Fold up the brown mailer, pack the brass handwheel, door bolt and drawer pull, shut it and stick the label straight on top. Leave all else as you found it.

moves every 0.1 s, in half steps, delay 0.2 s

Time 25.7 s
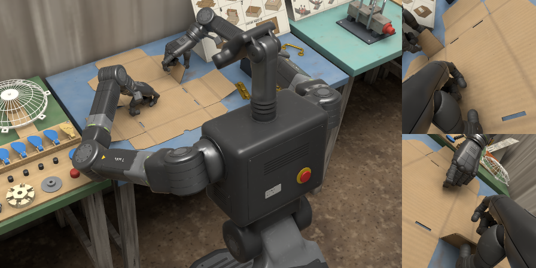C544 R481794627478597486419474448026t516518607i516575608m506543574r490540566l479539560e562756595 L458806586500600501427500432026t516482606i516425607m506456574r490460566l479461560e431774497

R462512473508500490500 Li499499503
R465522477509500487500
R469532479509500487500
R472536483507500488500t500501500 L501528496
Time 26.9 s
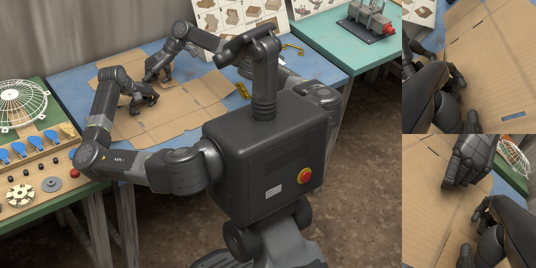C544 R467803618491599495416490446025t516519606i516575608m506543574r490540566l479539560e549755589 L458806586500600502427501432026t516481606i516425607m506456574r490460566l479461560e431774497

R540462526496500507500
R540474526495500505500t500499500
R538488525e527492513
R534490524
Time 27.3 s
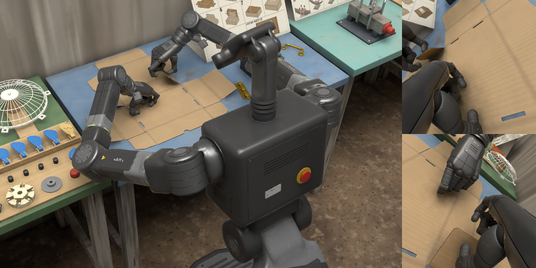C544 R473794622484598490417481447025t517519606i516575608m506543574r490540566l479539560e556754593 L458806586500600501427501432026t516481606i516425607m506456574r490460566l479461560e431774497

R523456516 Li499497503
R514420506498502501500
R516428489500510500500
R521462471499522498500
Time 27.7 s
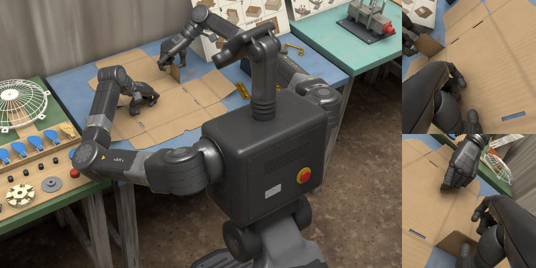C544 R480790626483598489418480447026t517518606i516575608m506543574r490540566l479539560e561752595 L458806586500600501427501432026t516481606i516425607m506456574r490460566l479461560e431775497

R526484460499528496500
R528486451499532498500e595510515 Lt499501502
R526490445499534498500e592502510
R525494439497536497500e580498505
